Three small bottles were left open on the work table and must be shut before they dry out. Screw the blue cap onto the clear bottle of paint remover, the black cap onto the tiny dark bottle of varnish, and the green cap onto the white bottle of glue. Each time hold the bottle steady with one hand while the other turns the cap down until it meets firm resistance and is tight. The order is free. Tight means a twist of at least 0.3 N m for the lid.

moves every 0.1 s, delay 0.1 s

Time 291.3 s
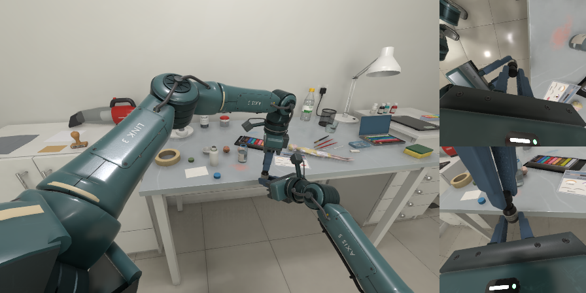C529 R536601379460541582590500544024e569590260 L536590379494600501520500598018e476524341

L499510500
L499508500
hold
hold
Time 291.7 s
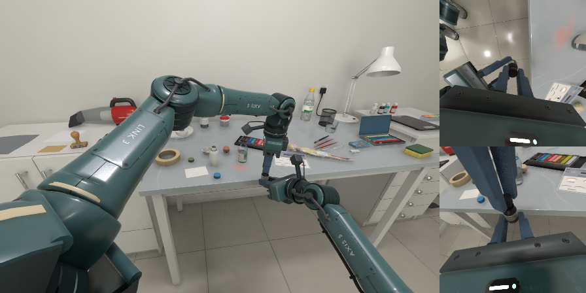C529 R536602379461542582590500544024e569590260 L536593379494600501520500598018e475525341

L500502500500522500500
L500502500500544500500
L500502500500552500500
L500502500500553500500
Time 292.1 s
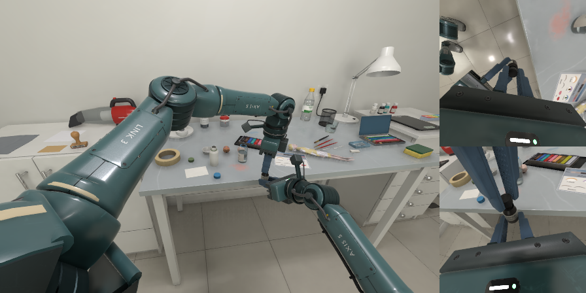C529 R536602379461542582590500543024e569590260 L536593379495600504558500582018e473526342

L500502500500554500500
L500502500500554501500
L500502500499553501500e495503502
L500502500499554501500
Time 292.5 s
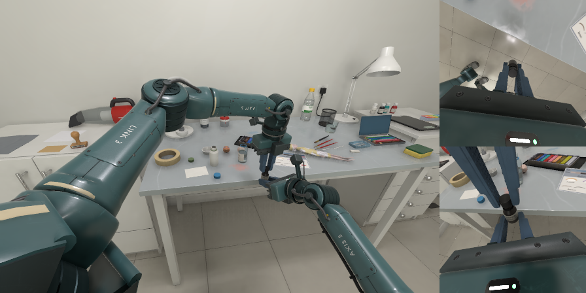C529 R536602379461542582590500543024e569590260 L536593379499600506599500516018e470527343

L499502500500554500500
L499502500500553500500
R500499500 L499502500500553501500
L500502500500555501500
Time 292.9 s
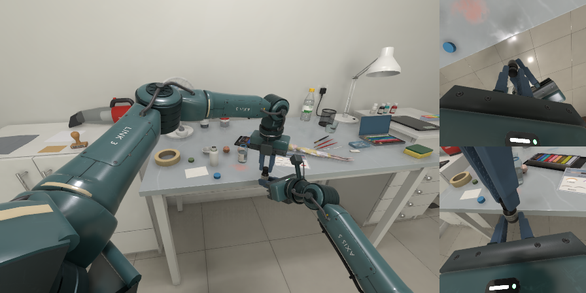C529 R536602379460542582590500543024e569590260 L536593379505600505580500440018e466530344

L500502500499554501500
L499502500500553501500e502504501
L499502499500554501500
L499501499500554501500
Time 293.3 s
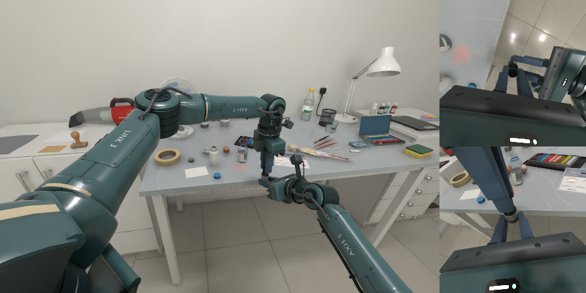C529 R536602379460542582590500543024e569590260 L536593379507600501513500401018e466532344

L500502500500554501500
L500502500500553501500
L499501500500554501500
L499501500500554500500
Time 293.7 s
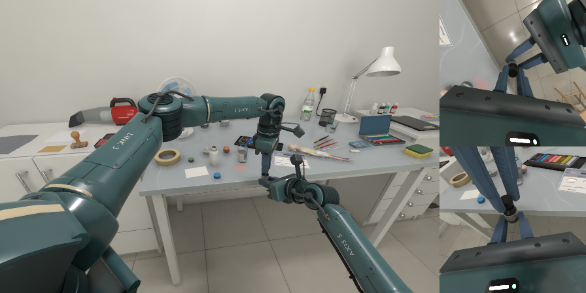C529 R536602379461542582590500543024e569590260 L536593379505600496438501422018e468534345

L499501500500553500500
L499501500500552501500e508500498
L499501500500546501500
L499501500500541501500
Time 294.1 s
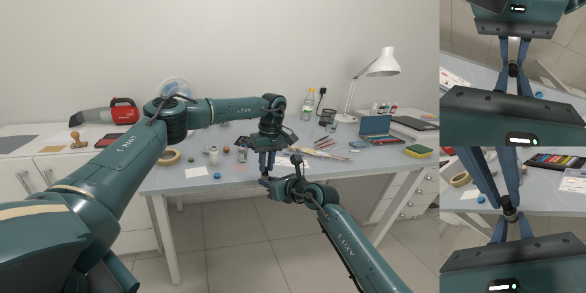C529 R536602379461542582590500543024e569590260 L536593379502600494401501488018e471535344

L499501500500539501500
L499501500500539501500
L499501499500538500500
L499501499499535500500
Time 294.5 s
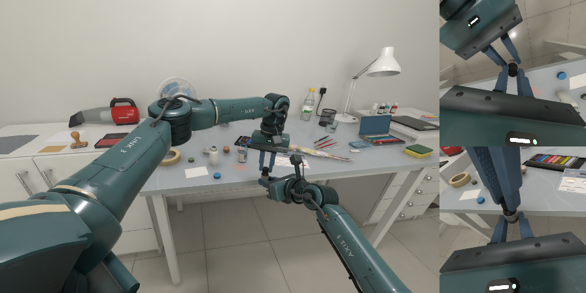C529 R536602379461542582590500543025e569591260 L536593379498600495410500544019e472536344

L499501500500523501500
hold
hold
hold
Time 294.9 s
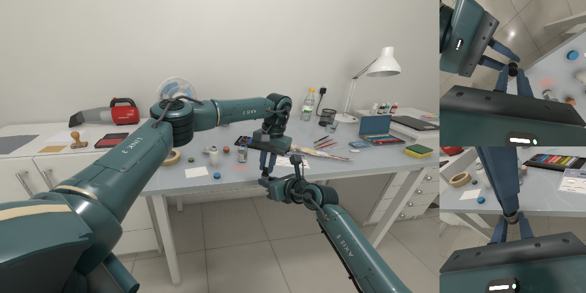C529 R535602379461542582590500543024e569590260 L536593379497600495425500566018e473536344

L500500500
L501500500500501500500
L501500500500505500500
L500500500500509501500
L500500500500507501500
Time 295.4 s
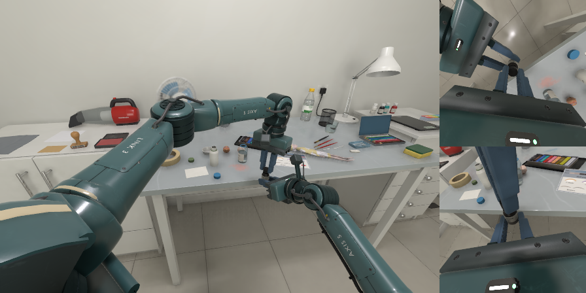C529 R536602379461542582590500543024e569590260 L537593379496600496427500569018e474536344

hold
L499500500500502500500
hold
hold
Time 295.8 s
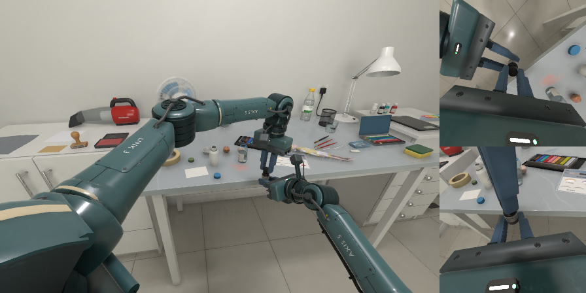C529 R536602379461542582590500543024e569590260 L536593379496600496430500572018e474536344

R500500499500499500517 L500500500
hold
hold
hold
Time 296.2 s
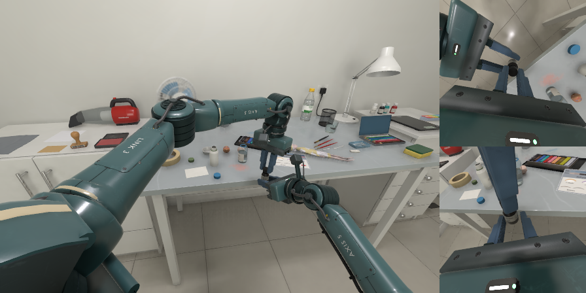C529 R536602379461542582590500543041e569590260 L536593379495600496431500572018e474536344

hold
hold
L500500500500497500500
R500499501501500501500 L500500500500484500500
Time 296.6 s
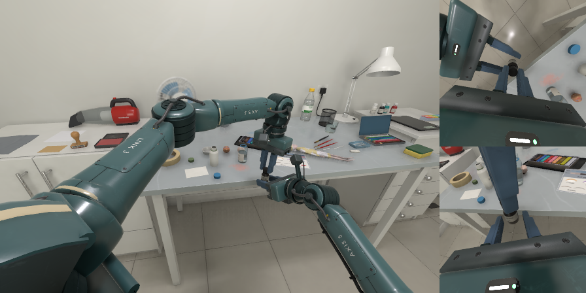C529 R536602379461542582590500543041e569590260 L536593379496600496430500571018e474536344

R500497501 L500500500500470500500
R499496501502500501500 L499500500500459500500
R499495502504500501500 L499500501500453500500
R499495502504500502500 L499499501501450500500e493495501
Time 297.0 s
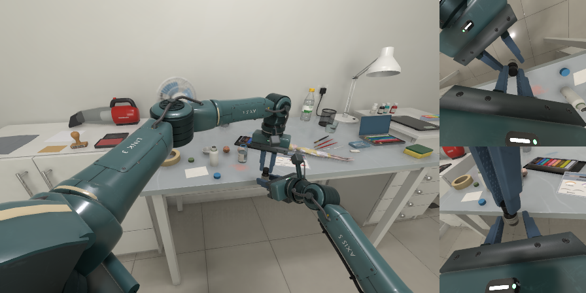C529 R536600379460538583590500543041e569591260 L536593379499600494402500521018e473537344

R499495502503500502500e495503499 L500499500501450500500
R498496501502500501500 L500499500500453500500
R499498501502500501500 L499500500500460500500
R500498501 L499500500500475500500
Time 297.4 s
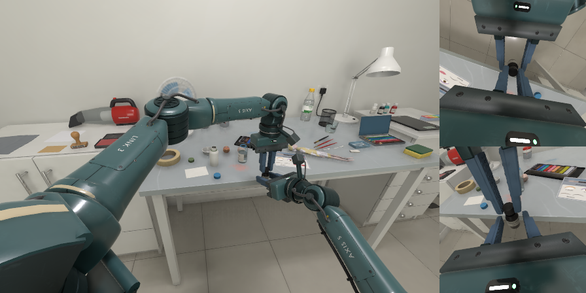C529 R535598380459534585590500543041e567592260 L536593379503600495411500454018e470535344

hold
hold
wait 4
R500500500500500500489
hold
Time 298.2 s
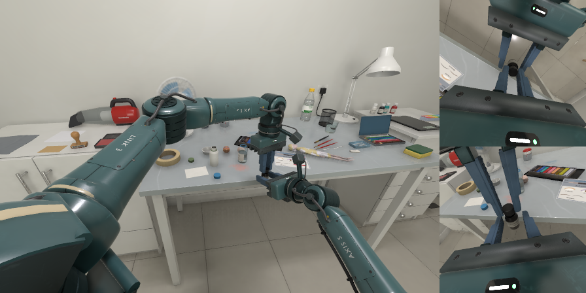C529 R535598380459534585590500543041e567592260 L536593379503600495415500448018e469535344

R499500500
hold
R500500500500500500470
hold
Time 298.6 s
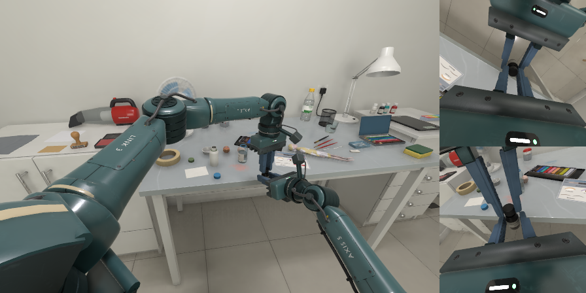C529 R535598380459534585590500543026e567592260 L536593379503600495415500448018e469535344

hold
hold
hold
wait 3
L500500500500505500500
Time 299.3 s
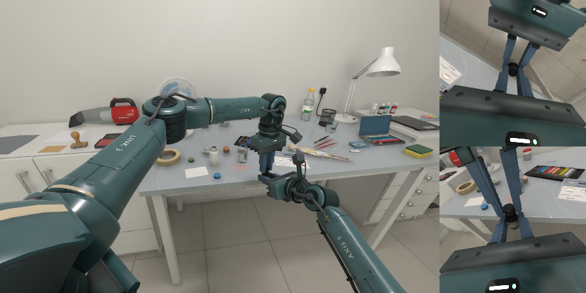C529 R535598380459534585590500543024e567592260 L536593379503600495415500448018e469535344

L500500500500511500500
L500500500500515500500
L500500499500514500500
R499500499 L500500499500509500500
